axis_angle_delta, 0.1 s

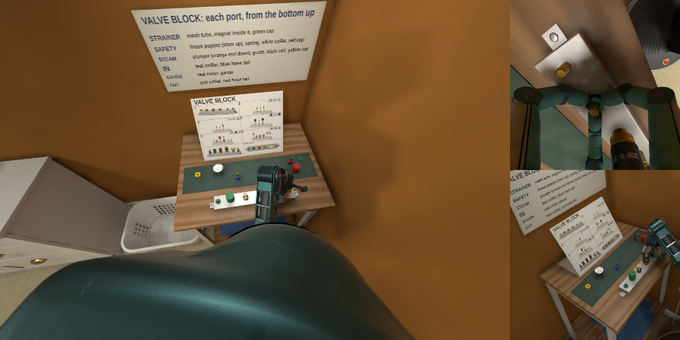R 436 36 28, 0 0 -100, -83 56 0, 19, tips 0 -18 136, 15 9 136, -16 9 136. Base. Head 20 57. Camera 96 23 725, 51 18 -84, 34 -94 0

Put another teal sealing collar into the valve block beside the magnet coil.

position: 0.0 0.0 -0.1; gripper: 2.4; thumb: 0.0 -0.3 0.0; index: 0.2 0.1 0.0; middle: -0.2 0.1 0.0
base: 0.0 0.0 0.0
